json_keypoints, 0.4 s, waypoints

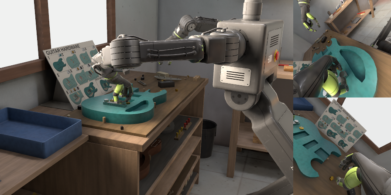R 482 -176 185, 0 0 -100, 96 28 0, 27, tips 15 26 124, 24 68 125, 6 68 125, -10 40 66, -21 39 60. L 463 198 68, 0 1 -100, 4 100 1, 12, tips 18 -28 106, 18 -66 108, 7 -44 67, -10 -41 60, -21 -40 55. Base. Camera -333 1240 496, 52 -80 -29, -84 -55 1
{"right": {"points": [482.0, -176.4, 305.2, 459.3, -183.0, 185.2, 504.7, -169.6, 185.2], "thumb": [14.8, 25.8, 124.4], "index": [23.7, 68.0, 125.0], "middle": [5.9, 68.3, 124.9], "ring": [-9.8, 40.4, 66.2], "little": [-21.0, 38.7, 59.8]}, "left": {"points": [463.0, 196.9, 188.3, 463.2, 213.8, 68.5, 461.9, 181.9, 68.2], "thumb": [18.3, -27.8, 106.1], "index": [18.2, -65.6, 108.1], "middle": [6.6, -44.0, 67.4], "ring": [-9.8, -41.1, 60.5], "little": [-21.5, -39.6, 54.7]}, "base": [0.0, 0.0, 0.000]}

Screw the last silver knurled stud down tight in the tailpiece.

{"right": {"points": [482.3, -176.6, 305.0, 459.7, -183.2, 184.9, 505.2, -169.6, 185.0], "thumb": [15.0, 25.8, 124.4], "index": [23.7, 68.4, 125.0], "ring": [-9.9, 40.2, 65.4], "little": [-20.7, 38.6, 59.8]}, "left": {"points": [463.4, 198.7, 189.1, 455.1, 213.4, 69.2, 471.9, 186.2, 68.9], "thumb": [18.0, -27.8, 106.2], "index": [17.2, -65.6, 107.1], "middle": [6.6, -44.0, 73.4], "ring": [-9.9, -41.3, 62.9], "little": [-20.9, -39.5, 57.7]}}
